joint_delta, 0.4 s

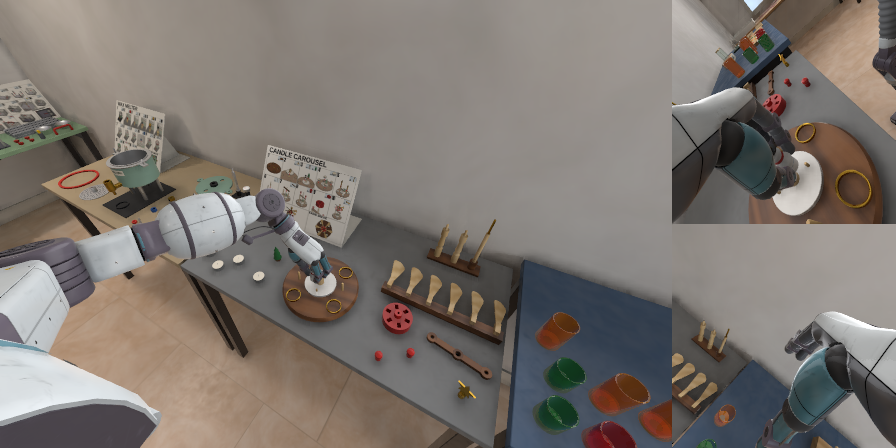R joints 1 114 15 120 91 -55 42, 560 -410 1331, 0 0 -100, 100 0 0, 119, tips 21 -14 152, 30 130 154, 6 130 155. L joints 51 55 -60 91 108 -65 -85, 581 255 881, 8 -12 -99, 20 97 -10, 16, tips 21 -40 153, 34 -76 155, 8 -77 154. Torso joints 569. Base. Head 18 42. Camera 105 26 1556, 71 23 -67, 31 -95 0

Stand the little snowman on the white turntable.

R501499500500500500500500t500500500 L489493497503498497479485t502482495i499511497m500508497 B500500500
